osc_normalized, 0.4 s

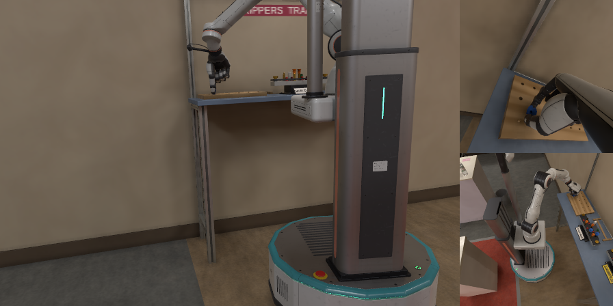R 511 496 896, 5 -1 -100, 99 -15 5, 5, tips 31 45 177, 30 85 179, 8 57 91, -14 54 84, -30 53 77. Base. Camera -1214 513 934, 98 -4 -21, -5 -100 -5

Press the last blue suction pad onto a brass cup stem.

[0.019, -0.156, 0.307, 0.000, 0.000, 0.000, 1.00, 0.000, 0.000, 0.000, 0.000, 0.000, 0.000, 0.000, 0.000, 0.000, 0.000, 0.000, 0.000, 0.000, 0.000, 0.000, 0.000, 0.000, 0.000]
